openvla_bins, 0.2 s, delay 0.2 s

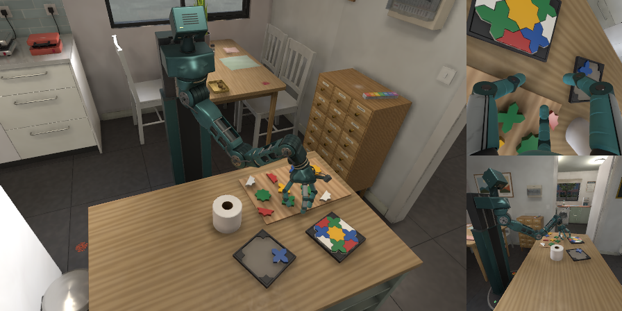R 256 191 1078, -4 99 14, -88 3 -48, 72, tips 0 -44 153, 38 22 153, -39 22 152. Base. Camera 908, 3 -77 -64

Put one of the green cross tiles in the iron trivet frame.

144 113 158 126 131 130 125 128 128 128 128 128 128 128 128 128 128 128 128
